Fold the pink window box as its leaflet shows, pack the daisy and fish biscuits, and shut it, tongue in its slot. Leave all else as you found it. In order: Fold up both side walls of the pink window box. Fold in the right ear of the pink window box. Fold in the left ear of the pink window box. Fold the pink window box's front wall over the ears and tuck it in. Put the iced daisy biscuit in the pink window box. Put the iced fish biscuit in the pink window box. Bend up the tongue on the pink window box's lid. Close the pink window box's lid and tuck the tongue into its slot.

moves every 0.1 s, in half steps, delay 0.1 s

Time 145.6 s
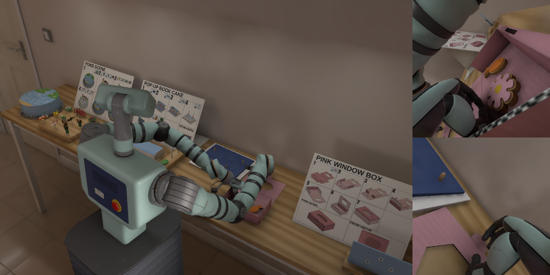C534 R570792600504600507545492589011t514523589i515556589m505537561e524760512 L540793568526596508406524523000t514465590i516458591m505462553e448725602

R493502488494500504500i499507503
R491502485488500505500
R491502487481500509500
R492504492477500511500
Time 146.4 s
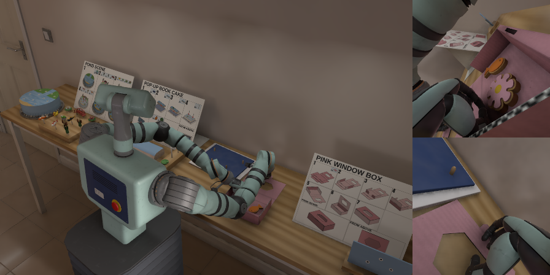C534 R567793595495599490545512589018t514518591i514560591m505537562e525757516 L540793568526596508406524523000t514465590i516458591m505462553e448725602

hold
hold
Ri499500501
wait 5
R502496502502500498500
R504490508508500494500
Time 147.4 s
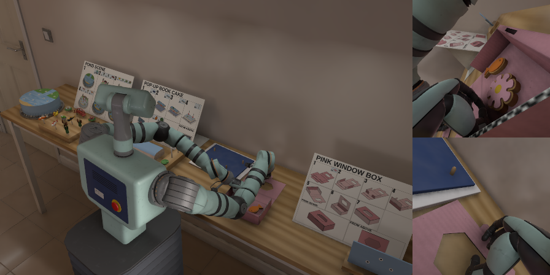C534 R567793595495599490545511589018t514518591i514560591m505537562e525757516 L540793568526596508406524523000t514465590i516458591m505462553e448725602

R507486514508500494500
R509488517502500500500
R511492521494500504500
R513496523490500505500
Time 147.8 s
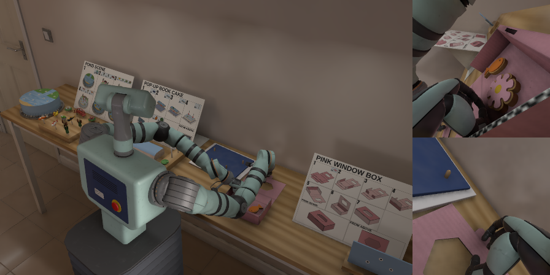C534 R569791598496600493545508589018t514518591i514561592m505537562e526754519 L540793568526596508406524523000t514465590i516458591m505462553e448725602

R511498521490502505500t500501499i500499499
R507500520490506503500t501506498i501494497m500500499
R503500514494506502500t500502500i500497500m499500500
Rt501504499i501496499m500500499
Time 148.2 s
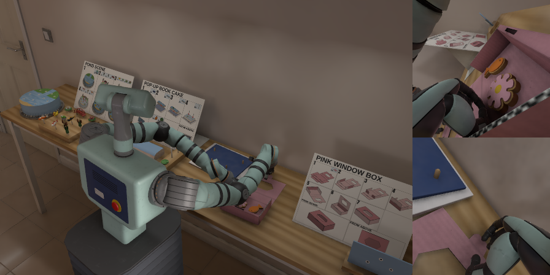C534 R572792603492599485547517587014t514521590i514558590m505537562e526745527 L540793568526596508406524523000t514465590i516458591m505462553e448725602

Rt501510497i502491497m500500498
Rt500499500i500499500m500500501
R498498500t500497502i499503502m500500501
R500498500500498500500t499491502i498509502
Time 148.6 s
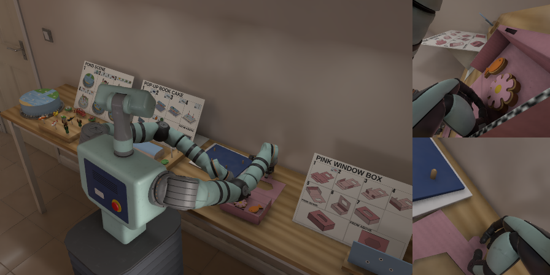C534 R572792603492599485547517587005t515527588i516552589m505537561e526745527 L540793568526596508406524523000t514465590i516458591m505462553e448725602

R502494500504496498500i499506501
R506496502506496496500
R506506506506496496500
R504512506
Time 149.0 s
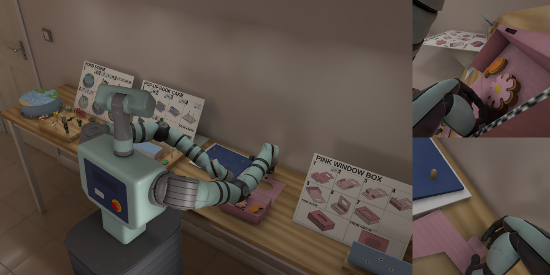C534 R573792604494599488545513588018t514518590i514560592m505537562e527745526 L540793568526596508406524523000t514465590i516458591m505462553e448725602

R500512502500500500500
R494506496
R491500489
R491500485
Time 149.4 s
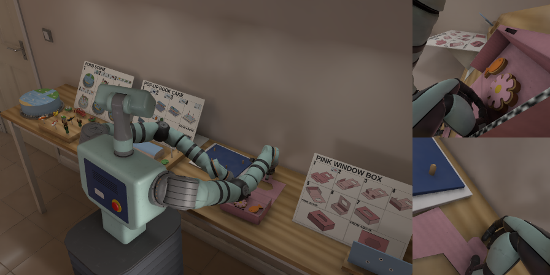C534 R573794604495599489545513589018t514518590i514560591m505537562e526747526 L540793568526596508406524523000t514465590i516458591m505462553e448725602

R493500486
R493502490
hold
R496502494502500498500i501494500
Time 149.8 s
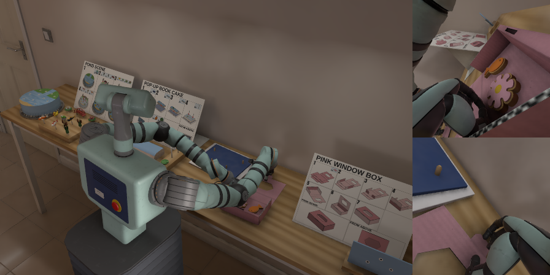C534 R572793602495599489545512589021t514518590i513565592m505537562e526749523 L540793568526596508406524523000t514465590i516458591m505462553e448725602

R496500494510500495500
R496498494516500493500i501492499
R496496494520500491500i501491498
R494496492521500489500i501490498
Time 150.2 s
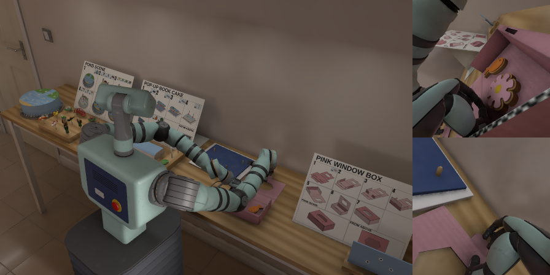C534 R571793602499600498545502589021t514518590i513565593m505537562e525755517 L540793568526596508406524523000t514465590i516458591m505462553e448725602

R495494490517500491500i501490497
R494496492510500495500i502489497
Ri502488496
hold
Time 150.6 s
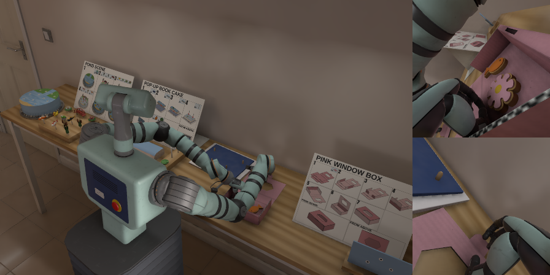C534 R571792601505599509545489589020t514518590i513564592m505537562e524759513 L540793568526596508406524523000t514465590i516458591m505462553e448725602

Ri502489497
R498504496
hold
hold
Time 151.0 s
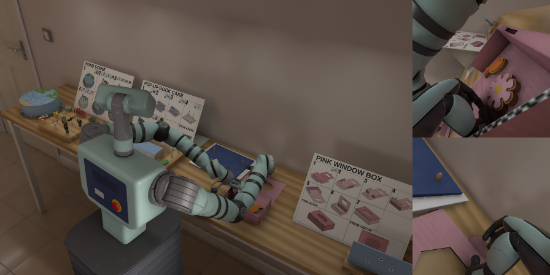C534 R571791602505599510545489589018t514518590i514561590m505537562e524759513 L540793568526596508406524523000t514465590i516458591m505462553e448725602

Ri501491499
hold
Ri501492499
R494504492i501492499
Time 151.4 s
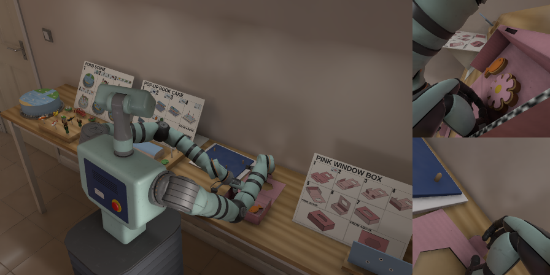C534 R571791602505599510545489589018t514518590i514560591m505537562e524759513 L540793568526596508406524523000t514465590i516458591m505462553e448725602

R493502488496500502500
R491504485494500504500
R491508483494500504500i501493499
R493506486496500502500i500497500
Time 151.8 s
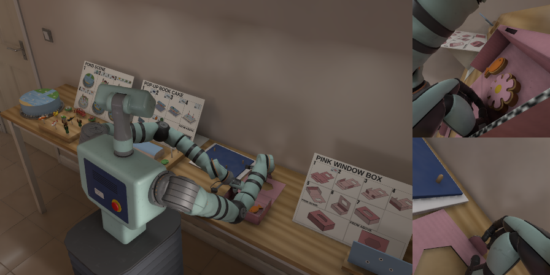C534 R570791599504600507545492589015t514518590i515555590m505537562e524760512 L540793568526596508406524523000t514465590i516458591m505462553e448725602

R493502488496500502500i500500501
R491504485492500504500i499501501
R489504485486500507500i499502501
R491504487481500509500i499502500
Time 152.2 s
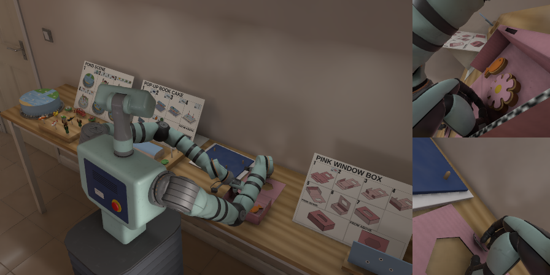C534 R568793596501600502546497589016t514518590i514556591m505537562e524761511 L540793568526596508406524523000t514465590i516458591m505462553e448725602

R494504492479500511500i499503500
R496504496481500509500
Ri499502501
hold
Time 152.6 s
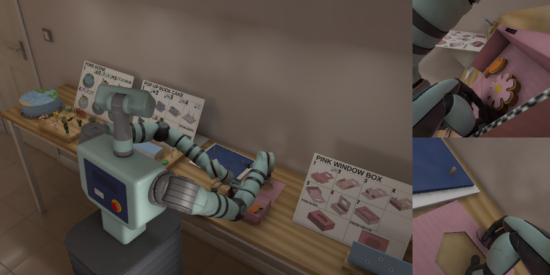C534 R567793594495599490545512588018t514518590i514559590m505537562e525757515 L540793568526596508406524523000t514465590i516458591m505462553e448725601

Ri499502502
hold
Ri499502502
hold
Ri499503503
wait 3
Ri499504503
hold
hold
R500502502502500498500
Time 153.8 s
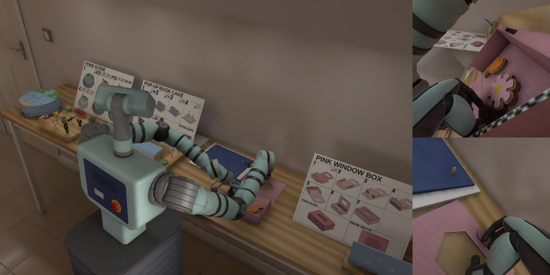C534 R567792594495599490545512588018t514518590i514560591m505537562e525757515 L540793568526596508406524523000t514465590i516458591m505462553e448725601

R504496508508500494500
R509492515508500496500i499505502
R511490519500500500500
R511492521492500504500i500501500
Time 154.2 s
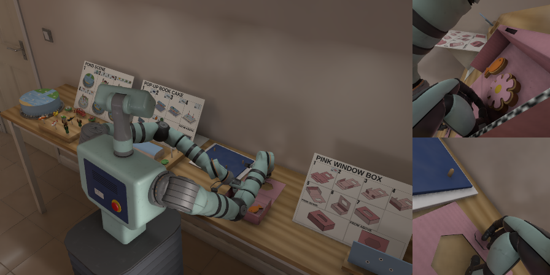C534 R568792597497600494545507589020t514518590i513564593m505537562e525756516 L540793568526596508406524523000t514465590i516458591m505462553e448725602

R511496523490500505500i500498499
R511500521490502505500t500502500i500497498
R507502518492506504500t500506499i501492497m500500499
R503500512494506502500t500502500i500496499m500500501
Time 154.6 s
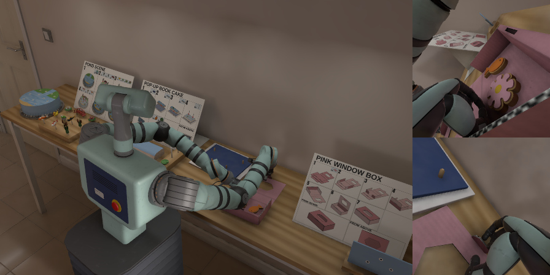C534 R571792601493599486546516587018t514519590i514562592m505537562e526747525 L540793568526596508406524523000t514465590i516458591m505462553e448725602

R500498506t501502499i501496498m500500499
Rt501509497i502490496m500500498
Rt500500501i500500501m500500501
Rt500504499i501494499m500500499
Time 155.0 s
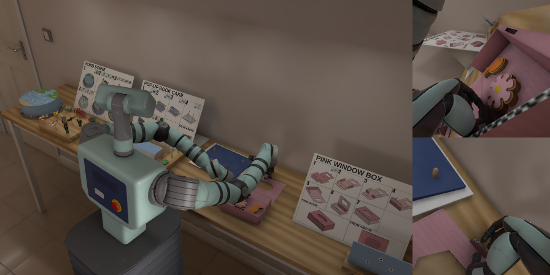C534 R571792602492598484548518586007t514525589i515553589m505537561e526746526 L540793568526596508406524523000t514465590i516458591m505462553e448725602

Rt500499502i500499503m500500501
R500498498500502500500t500502501i500497501m500500501
Rt500502501i500497501
Rt500504500i500495500
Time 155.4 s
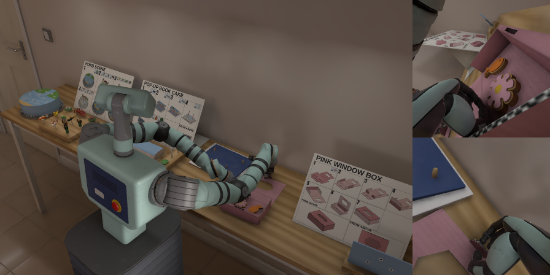C534 R571792602492598485548517586006t514526590i515552592m505536562e526746526 L540793568526596508406524523000t514465590i516458591m505462553e448725602

hold
Rt500503500i500495500
Rt500503500i500495500
Rt500503500i500495500
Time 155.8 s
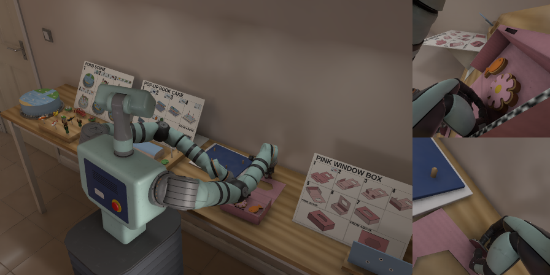C534 R571792602492598485548517586000t514529590i515547592m505536562e526746526 L540793568526596508406524523000t514465590i516458591m505462553e448725602

Rt500504500i500501500
R498498498t501501499i501497498
Rt501504497i501494496m500500498
Rt501507495i502490494m500500497
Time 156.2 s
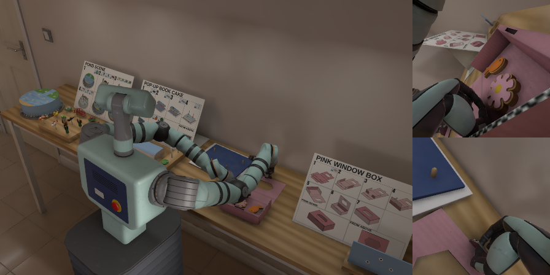C534 R571792602492598485548517586000t514532591i516546592m505536563e526746526 L540793568526596508406524523000t514465590i516458591m505462553e448725602

R498486498510500495500
R496466494527500485500i502490494m500500497
R493456488535500482500i502490494
R491458485535500482500t501506497m500500497
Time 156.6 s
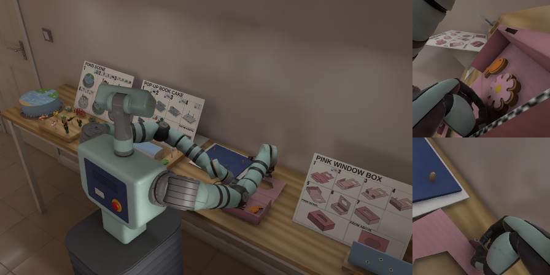C534 R571787602499600497549503587000t515533589i516545592m505536559e526755517 L540793568526596508406524523000t514465590i516459591m505462553e448725602

R489460485533500482500
R489460485533500482500m500500497
R485456481535500482500
R481450475539500480500
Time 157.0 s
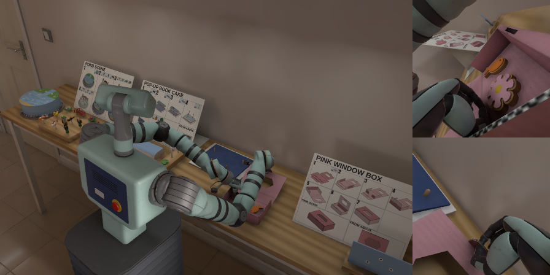C534 R570778600513596523548474584000t515533589i516545592m505537556e523764505 L540793568526596508406524523000t514465590i516459591m505462553e448725602

R480446469541498478500m500500498
R478448467541498476500
R476450465539500478500
R474454461533500482500m500501499
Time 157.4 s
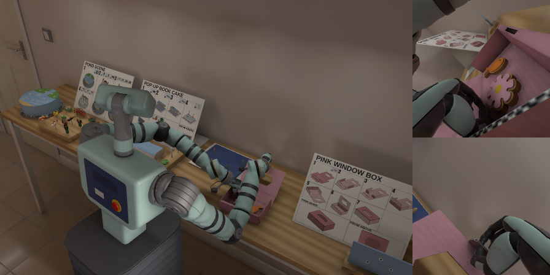C534 R566767594528582550540443571000t515533589i516544592m505537554e516773492 L540793568526596508406524523000t514465590i516458591m505462553e448725602

R474460461529500485500
R474466461527500485500
R476472467527500485500
R481480475527500485500
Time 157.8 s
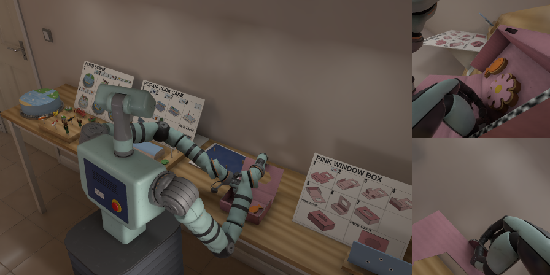C534 R562759587536567564533426559000t515533589i516544592m505537553e511777485 L540793568526596508406524523000t514465590i516458591m505462553e448725602

R500502502508500496500
R524532541475498513500
R535552560455498524500
R533560556450500527500
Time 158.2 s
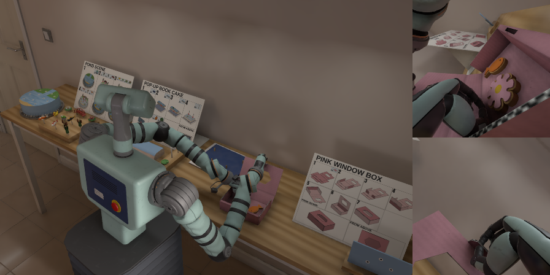C534 R564761590535569563534428561000t515533589i516544592m505538553e515774489 L540793568526596508406524523000t514465590i516459591m505462553e448725602

R526556543450502527500
R518544533450500527500t500505498
R511526519463500520500t500503499i500495497
R504508506481500509500t500500499i500500501
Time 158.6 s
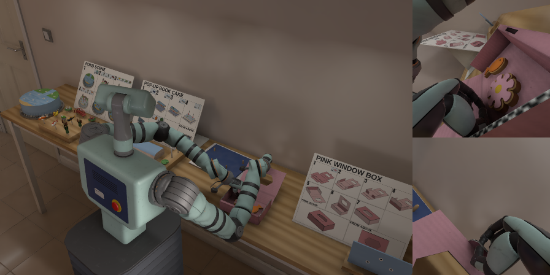C534 R569774598519592534545461580000t515533590i516544592m505538553e523766502 L540793568526596508406524523000t514465590i516459591m505462553e448725602

Rt500499500i500501500
Rt500498500i500502500
R498498500t500498500i500502499
Rt500497500i500503500
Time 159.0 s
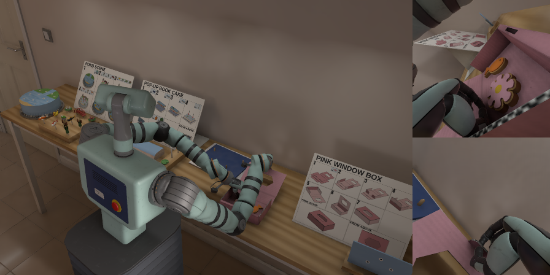C534 R569774598517594530546466582000t515531590i516546592m505538553e523765503 L540793568526596508406524523000t514465590i516458591m505462553e448725602

Rt500493501i499509499m500499504
Rt500495501i499507500m500500505
Rm500500506
Rm500500505
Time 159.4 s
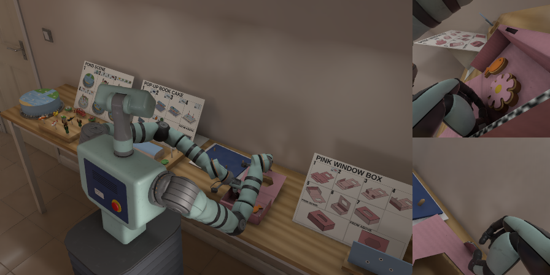C534 R569774598517594530546466582008t515525591i515554592m505537557e523765503 L540793568526596508406524523000t514465590i516458591m505462553e448725602

R500484502490500507500t499494500i499506500m500500504
R502462506473500517500t499493501i499507500m500500503
R502462504473500515500
R500480502t500497500
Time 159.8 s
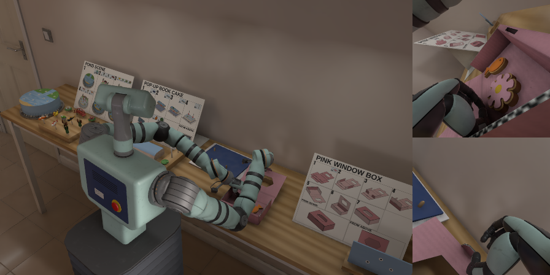C534 R569770599510598519548479585016t514520591i514560592m505537562e527759509 L540793568526596508406524523000t514465590i516458591m505462553e448725602

Rt500499499
hold
hold
R498494500496498502500t500497500i500502500 L496482498e502484504
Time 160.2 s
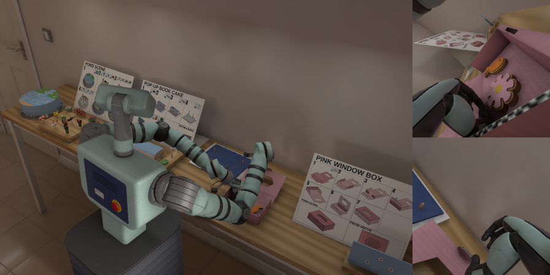C534 R569769598508598516548482586018t514518590i514561592m505537562e527758510 L540793568526596508406524523000t514465590i516458591m505462553e448725602

R498490496492496504500t500499500i500500499 L492442494e501454516
R496488494490496505500t499496500i499504499 L489422487e499442520
R492486492488496505500t500498500i500501500 L483430477500502500500
R492486492488496505500t499495500i499505500 L479452473502502494500
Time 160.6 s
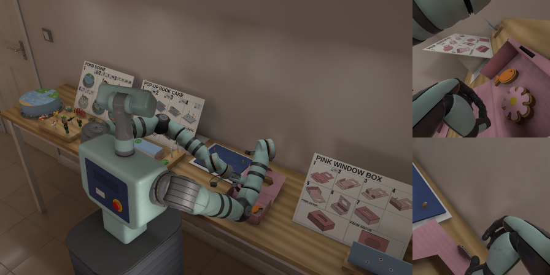C534 R569767597504600508546491588023t514515590i513564591m505537562e529755512 L539781566527596508406524523000t514465590i516459591m505462553e448715605

R494488494490496505500t499496500 L477476473503502484500
R496490496492496504500 L476488467503502476500
L476492463503500474500
R498496500 L474496457503500474500
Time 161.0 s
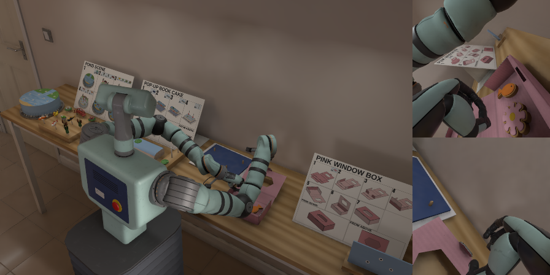C534 R569766596501600503544497590028t513511590i513567591m505537562e530753514 L534777559541591510411537525000t514465590i516459591m505462553e443725608

L471496450503500474500
L467498446503500474500e481564485
L467498442503500474500e485562477
L474498455503500480500e489548479
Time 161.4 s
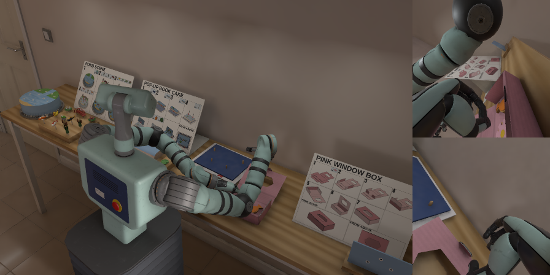C534 R569766596501600503544497590028t513511590i513567591m505537562e530753514 L529776547557581512419553526000t514465590i516459591m505462553e439739605

hold
L496500496
hold
hold
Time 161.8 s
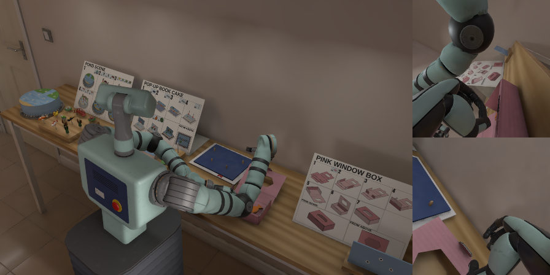C534 R569766596501600503544497590028t513511590i513567591m505537562e530753514 L528777545560579513421556526000t514465590i516459591m505462553e438742604

L496496500
hold
R494496498
hold
hold
